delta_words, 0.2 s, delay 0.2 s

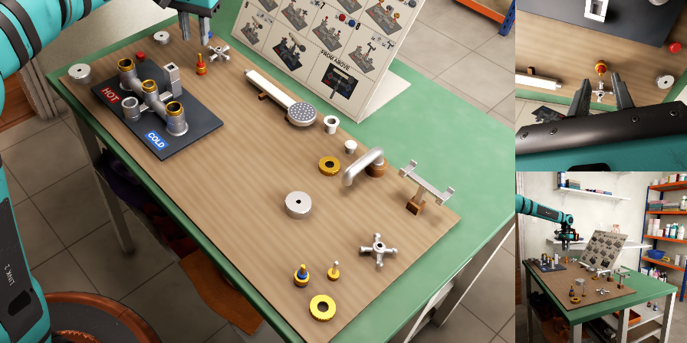R -130 674 924, 0 100 0, -92 0 38, 32. Camera 790, 1 78 63, 100 -1 0

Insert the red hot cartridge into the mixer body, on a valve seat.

R right 4 down 20 away 6 tipaway 0
